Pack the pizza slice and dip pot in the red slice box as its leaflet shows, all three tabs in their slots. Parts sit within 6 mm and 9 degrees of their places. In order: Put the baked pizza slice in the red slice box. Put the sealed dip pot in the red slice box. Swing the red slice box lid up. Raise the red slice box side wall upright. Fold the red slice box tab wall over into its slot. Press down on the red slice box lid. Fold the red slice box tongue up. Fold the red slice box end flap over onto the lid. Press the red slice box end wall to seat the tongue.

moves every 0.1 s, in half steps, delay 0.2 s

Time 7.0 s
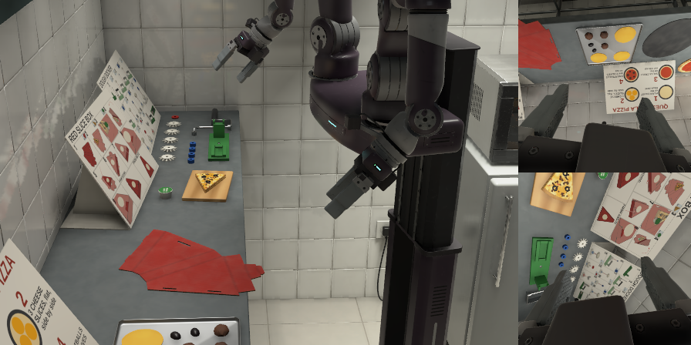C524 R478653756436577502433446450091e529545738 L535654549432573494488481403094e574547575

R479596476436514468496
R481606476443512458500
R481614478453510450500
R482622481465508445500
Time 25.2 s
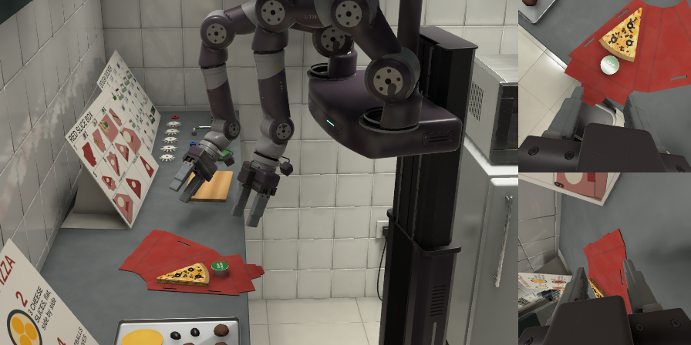C524 R447712682447559439537581546050e476610718 L490703627463590477449501586056e513582640

R503498495499500502500 L445550581492540537500
L468528549498524524500
R502498499500500500500 L492508516499510510500
hold
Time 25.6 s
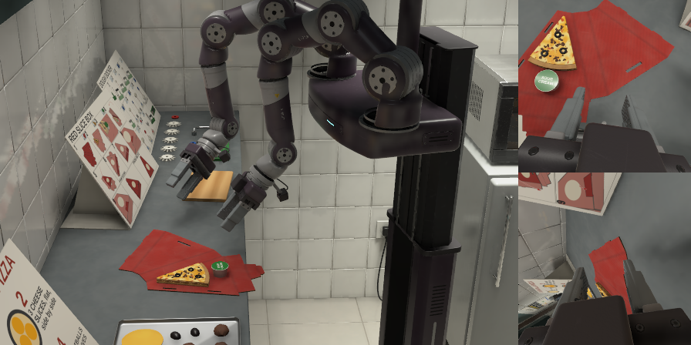C524 R446712684446558439539582542050e477610720 L477715646434574487482501598052e516603654

hold
R502498499
hold
R502498499 L501496496
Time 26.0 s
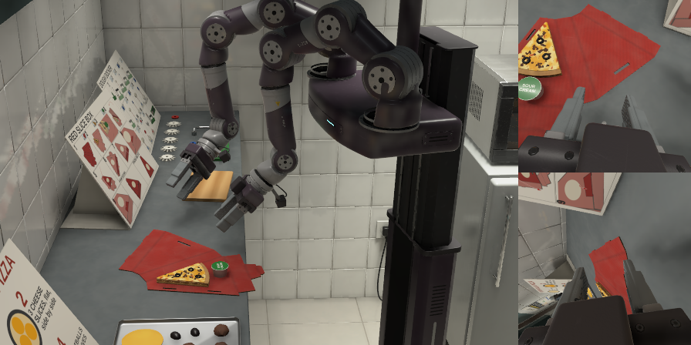C524 R446712684446558439539582542050e477610720 L476716649431571490486501599052e516606655

R503498497
hold
hold
hold
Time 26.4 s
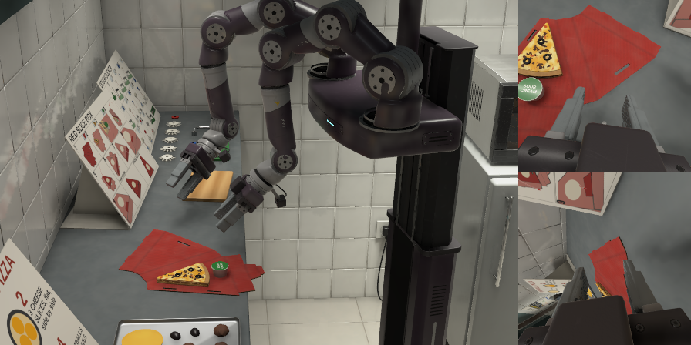C524 R446712684446558439539582542050e477610720 L476716648431571490486501599052e516606655

B498503502
B490513508
B480525515
B473535521
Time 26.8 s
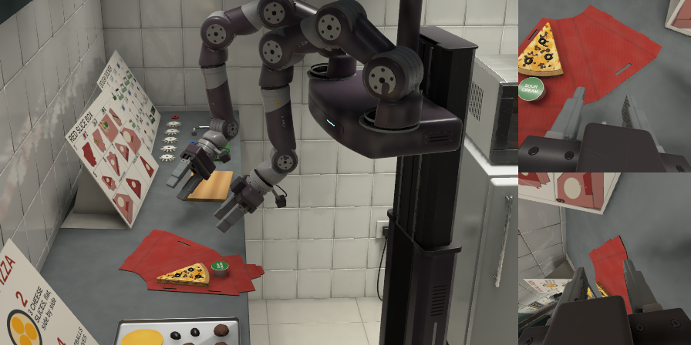C524 R446712683446558439539582542050e477610720 L476716647431571489486501599052e516606654

B469541524
B468541524
B472535521
B481524515
